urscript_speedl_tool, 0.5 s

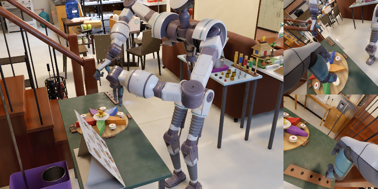R -333 854 2063, 0 100 -1, -93 0 -36, 23, tips 24 28 133, 25 89 135, 8 55 93. L -170 808 1596, 1 100 0, 24 0 -97, 61, tips 22 -17 153, 30 -98 155, 6 -99 155. Camera 1819, -1 43 90, 100 3 0

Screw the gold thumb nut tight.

halt
